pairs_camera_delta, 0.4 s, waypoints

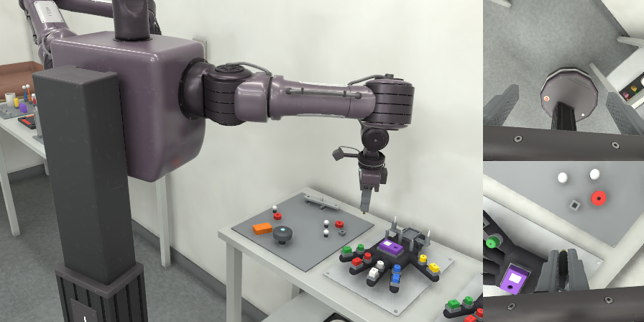R 340 123 1269, -1 91 42, 19 -41 89, 10. L -292 -198 1490, -1 91 41, 99 6 -11, 110. Base. Camera 747, 1 -91 -41

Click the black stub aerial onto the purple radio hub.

R: position x=+40 y=+24 z=-77 rotation rx=-0.1 ry=+14.2 rz=+6.6 grip=-10 | L: position x=+0 y=+1 z=+0 rotation rx=+0.1 ry=+0.5 rz=+0.3 | base forward=-1 left=-1 turn_left=+0.0
